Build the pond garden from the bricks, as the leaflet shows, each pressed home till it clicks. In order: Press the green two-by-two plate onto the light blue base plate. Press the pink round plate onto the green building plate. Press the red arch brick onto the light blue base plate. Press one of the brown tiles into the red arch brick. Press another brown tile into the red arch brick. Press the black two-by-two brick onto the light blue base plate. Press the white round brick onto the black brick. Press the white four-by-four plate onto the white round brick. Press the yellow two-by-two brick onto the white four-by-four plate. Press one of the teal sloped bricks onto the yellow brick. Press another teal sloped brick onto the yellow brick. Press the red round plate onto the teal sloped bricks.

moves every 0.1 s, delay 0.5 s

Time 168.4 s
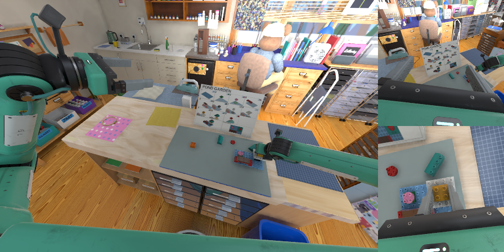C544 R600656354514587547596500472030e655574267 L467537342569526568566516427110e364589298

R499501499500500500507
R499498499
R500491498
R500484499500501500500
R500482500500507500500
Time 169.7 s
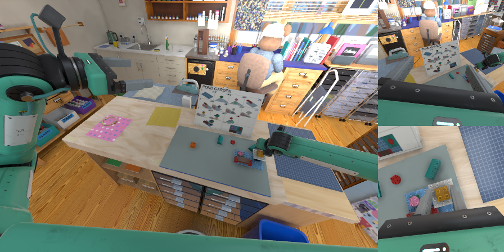C544 R601649355521587544590500457037e654574270 L467537342569526568566516427110e364589299

R502496506500519500500
R502496507500519500500
R502497507500519500500
R502497507500519499500
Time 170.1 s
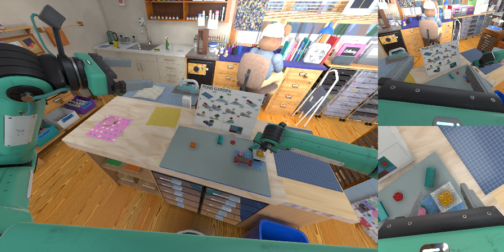C544 R602647358533587536574500433080e650575277 L467537342569526568566516427110e364589298

R502498506500519499500
R501498506500519500500
R501499506500518500500
R501500507500519500500
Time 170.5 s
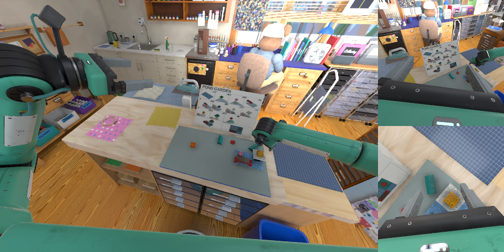C544 R604646362542587526552500415080e646577284 L467537342569526568566516427110e364589298

R501501506500519500500
R501502506500519500500
R501503505500518500500
R501504505501519500500e485503515
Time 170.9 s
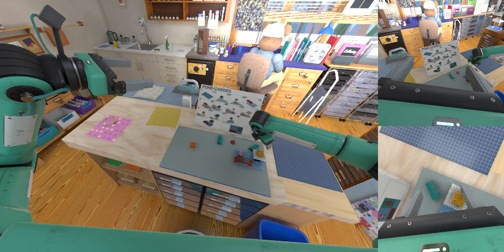C544 R605645365548587512526500403080e641579291 L467537342569526568566516427110e364589298

R500505504501519499500
R500505504500519499500
R500507503500519500500
R500508502500519500500
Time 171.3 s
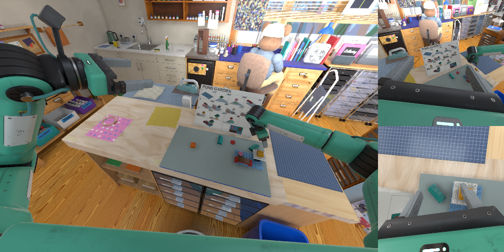C544 R605646368550587498497499400080e635582297 L467537342569526568566516427110e364589298

R500508500500519500500
R498509500500518500500
R499508500500518500500
R498509499500519500500
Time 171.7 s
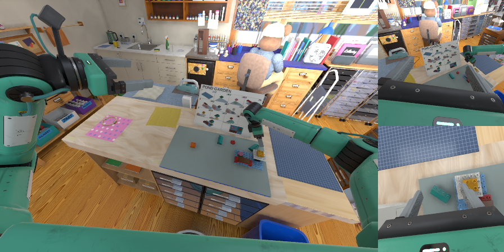C544 R605649370548586484469500405080e629583302 L467537342569526568566516427110e364589298

R499509499501519500500
R498509498500518500500
R499507498500516500500
R499505498500511500500
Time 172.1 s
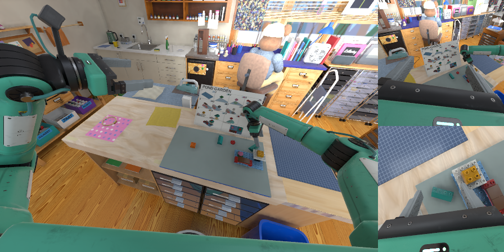C544 R605653371542586472444500417080e624587305 L467537342569526568566516427110e364589298

R499503498500507500500
R499501498500504500500
hold
hold
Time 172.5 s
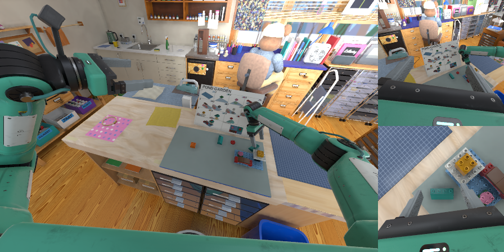C544 R605657371532586461423500436080e620590307 L467537342569526568566516427110e364589298

hold
R501506500
R502512500501499500500
R502515500
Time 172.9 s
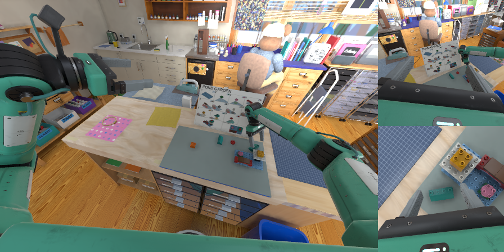C544 R604659371527586457416500446080e618592308 L467537342569526568566516427110e364589298

R502514501500499500500
R501513500
R500511499
R500508498
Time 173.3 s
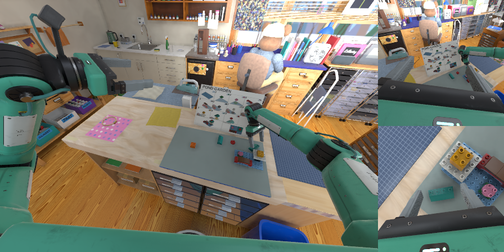C544 R604661371527586457416500446080e618592308 L467537342569526568566516427110e364589298

R500505498
R500502499
hold
hold
